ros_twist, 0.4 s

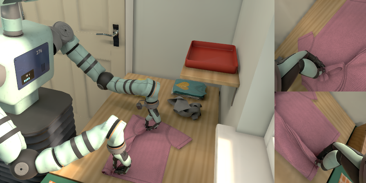R 486 -110 26, -49 0 -87, 87 0 -49, 0, tips 13 36 103, 16 49 105, 3 47 105. L 534 153 29, -49 0 -87, -87 0 49, 0, tips 11 -39 102, 18 -47 105, 3 -46 105. Base. Camera 728 -653 723, -25 82 -52, 95 31 2

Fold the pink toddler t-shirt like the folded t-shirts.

right_twist: {linear: {x: 0.013, y: 0.000, z: 0.003}, angular: {x: 0.00, y: -0.07, z: 0.00}}
right_gripper: {position: 0.019}
right_thumb: {thumb_x: -0.001, thumb_y: -0.024, thumb_z: 0.003}
right_index: {index_x: 0.003, index_y: 0.018, index_z: 0.002}
right_middle: {middle_x: 0.001, middle_y: 0.014, middle_z: 0.002}
left_twist: {linear: {x: 0.017, y: -0.001, z: 0.000}, angular: {x: 0.00, y: -0.07, z: 0.00}}
left_gripper: {position: 0.018}
left_thumb: {thumb_x: 0.000, thumb_y: 0.026, thumb_z: 0.004}
left_index: {index_x: 0.000, index_y: -0.018, index_z: 0.002}
left_middle: {middle_x: 0.000, middle_y: -0.014, middle_z: 0.001}
cmd_vel: {linear: {x: 0.000, y: 0.000}, angular: {z: 0.000}}
